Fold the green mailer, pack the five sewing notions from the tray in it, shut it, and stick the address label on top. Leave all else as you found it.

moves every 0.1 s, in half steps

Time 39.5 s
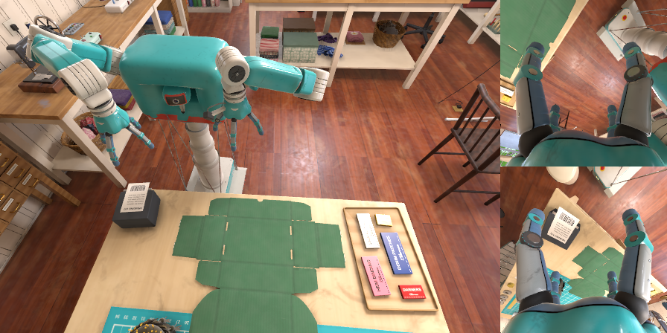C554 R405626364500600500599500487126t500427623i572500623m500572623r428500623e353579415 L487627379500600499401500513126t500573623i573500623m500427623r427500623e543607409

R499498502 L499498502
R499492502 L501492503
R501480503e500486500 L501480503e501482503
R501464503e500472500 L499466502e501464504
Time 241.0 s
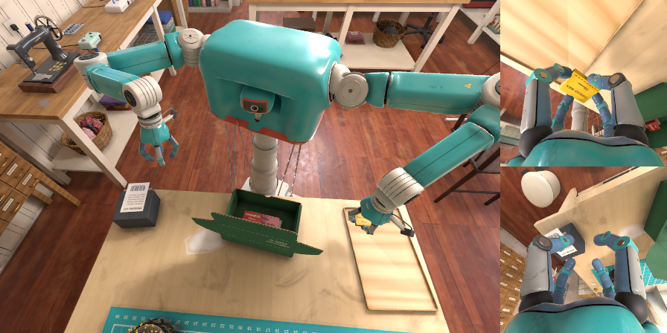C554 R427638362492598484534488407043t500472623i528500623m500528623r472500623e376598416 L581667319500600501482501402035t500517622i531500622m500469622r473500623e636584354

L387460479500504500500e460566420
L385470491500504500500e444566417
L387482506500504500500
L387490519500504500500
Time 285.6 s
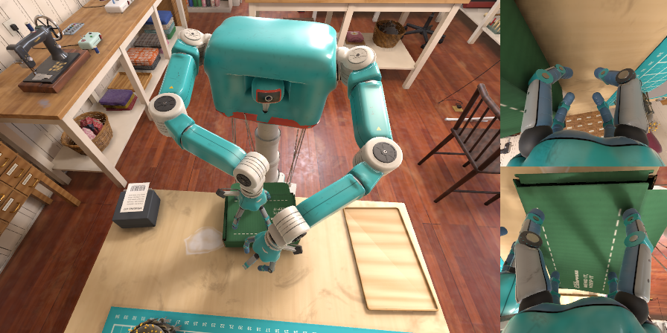C554 R498665329500600495571504571126t500427623i573500623m500574623r427500623e440607374 L500679295458589484564517425046t500530623i530500623m500470623r470500623e580621345

R500450513490500499500e479480500
R500448513489498501500
R501450523485500501500
R502452539479500500500
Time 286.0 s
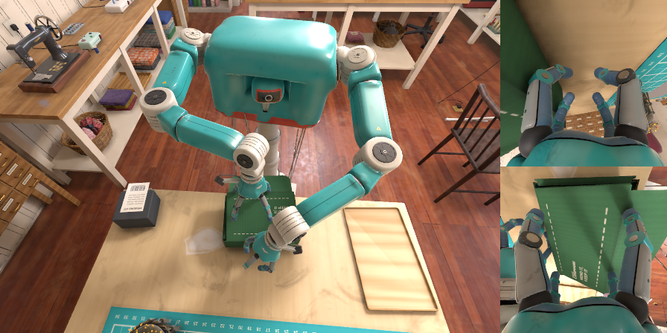C554 R498655332500599486571510570126t500427623i573500623m500572623r427500623e435602375 L500680295458589484564517425046t500530623i530500623m500470623r470500623e580621345

R501460557473500500500
R500468567466500500500
R500474573464500501500
R502476574466500500500
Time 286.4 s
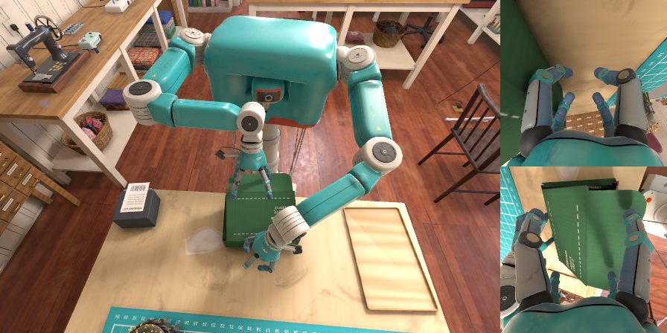C554 R498648344500593462571527566126t500427623i573500623m500572623r427500623e426597376 L500679295458589484564517425046t500530623i530500623m500470623r470500623e580621345

R503482551477500499500
hold
hold
hold
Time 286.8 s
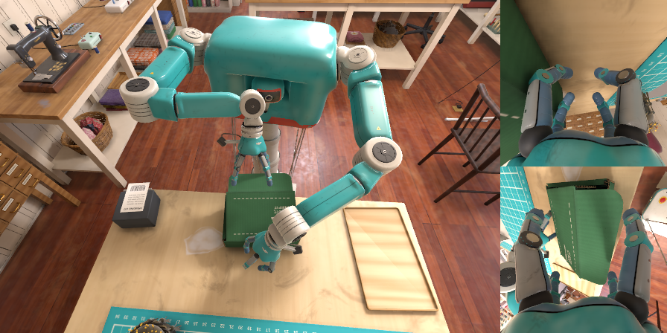C554 R498646350501588453571533562126t500427623i573500623m500573623r427500623e425595376 L500680295458589484564517425046t500530623i529500623m500470623r470500623e580621345

hold
R508502534514500502500t500507500i493500500m500492500r507500500
R516508564527500500500t500513500i488500500m500487500r512500500
R519510573534500500500t500512500i489500500m500488500
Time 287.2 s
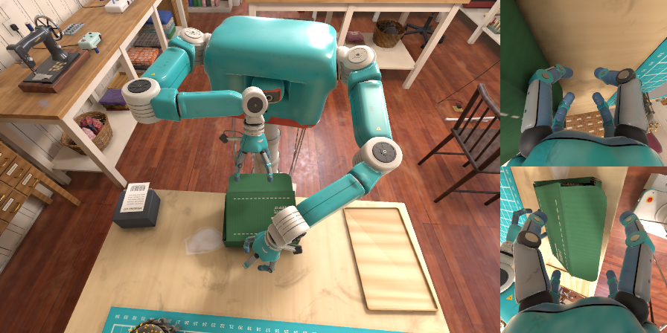C554 R499647357500593462571527565119t500434623i566500624m500565623r434500624e427596376 L500679295458589484564517425046t500530623i529500623m500470623r470500623e580621345

R517512572534500500500t500509500i490500499m500488500r510500499
R516520564534500500500t500506500i489500499m500488500r510500499
R513530552534500500500t500505500i489500500m500488500r511500500
R507540532527500500500t500505500i488500500m500488500r512500500
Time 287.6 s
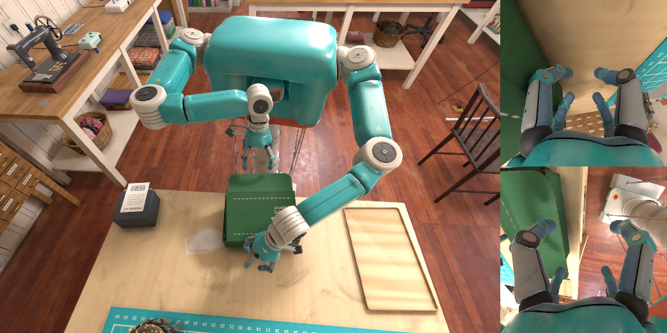C554 R502651370500599483571512570096t500443623i555500623m500553623r445500623e430602375 L500679295458589484564517425046t500530623i529500623m500470623r470500623e580621345

R503546511521500498500t500506500i487500500m500488500r512500500
R500542494517500499500t500507500i488500500m500488500r512500500
R500532485510500501500t500508500i488500500m500488500r512500500
R500522479504500501500t500509500i488500500m500489500r512500500
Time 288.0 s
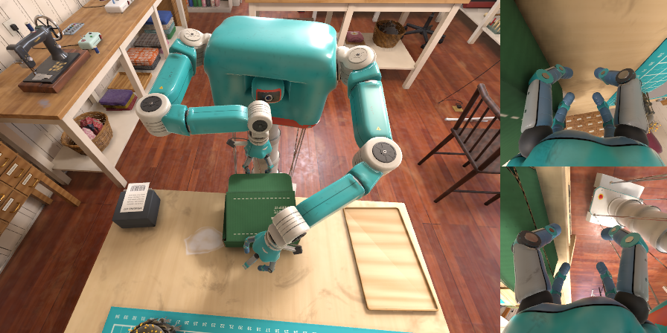C554 R503661371500600499571501571073t500452623i540500623m500538623r460500623e431608376 L500680295458589484564517425046t500530623i529500623m500470623r470500623e580621345

R501516477t500509500i493500500m500495500r510500500
R499516477500500500500t500512500i495500500m500495500r505500500
R499518477t500512500i496500500r503500500 Li501500500
R499518477t500506498i489500497m500489497r510500497
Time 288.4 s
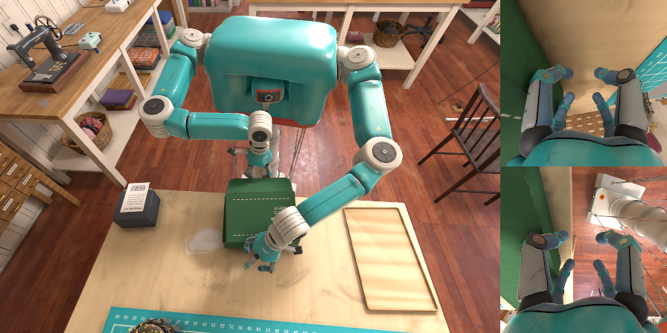C554 R503666366500600500570500571053t500465623i532500623m500531623r471500623e431611376 L500679294458589484564517425046t500530623i529500623m500470623r470500623e579621345

R498514474t500518493i471500487m500471487r526500488 Li502500500
R498508480t500528487i461500476m500461476r536500477
Rt500521491i474500485m500474485r523500486
Rt500506499i497500501m500498501r502500501
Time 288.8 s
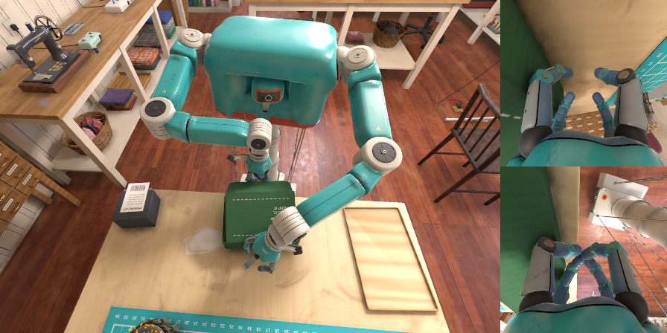C554 R503668362500600500570500571004t500490614i506500612m500507612r495500612e432612376 L500679294458589484564517425045t500530623i529500623m500471623r470500623e579621345

Rt500482510i523500511m500522511r475500512 Li502500500m500499499
Rt500481509i524500510m500523510r468500512
Ri521500507r465500509
Rr471500504
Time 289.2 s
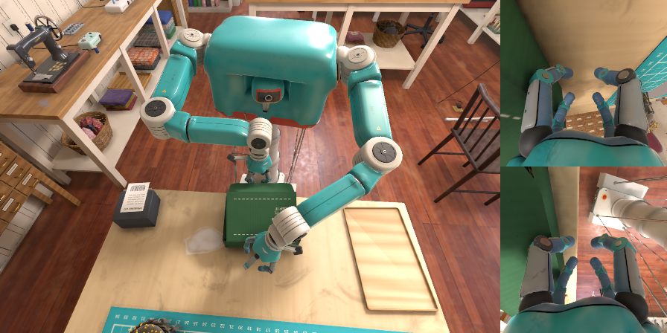C554 R503668362500600500570500571041t500472623i526500622m500526623r474500623e432612376 L500679294458589484564517425046t500530623i529500623m500470622r470500623e579621345

Rr479500501
Lm500500501
Rr492500499 Li503500500
Rr497500500
